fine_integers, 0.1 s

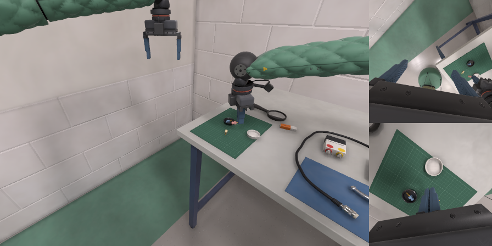R 719 -133 63, 3 -13 -99, -99 -17 -1, 1. L 827 184 270, 0 0 -100, 0 -100 0, 110. Camera 151 12 411, 83 11 -55, 13 -99 0
71869,-13349,6250,23328,-19739,1632,114,82741,18415,27019,-31407,-33,12,11000

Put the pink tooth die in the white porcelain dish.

71345,-18493,5683,22798,-19446,2459,24,82849,18317,26957,-31401,-24,15,11000
